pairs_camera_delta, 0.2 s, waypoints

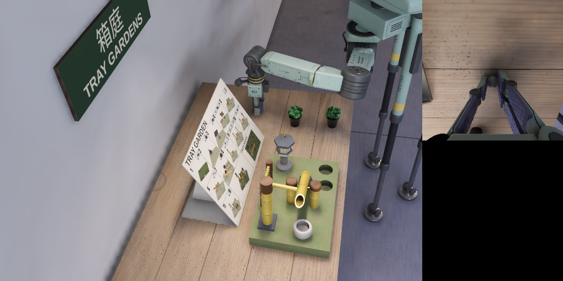R 186 -127 1861, 10 71 70, 26 -69 67, 20. Base. Camera 2091, -10 -71 -69

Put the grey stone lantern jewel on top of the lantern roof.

position x=-1 y=-11 z=-10 rotation rx=-0.1 ry=-0.2 rz=+0.3 grip=-19 | base forward=+0 left=+0 turn_left=+0.0
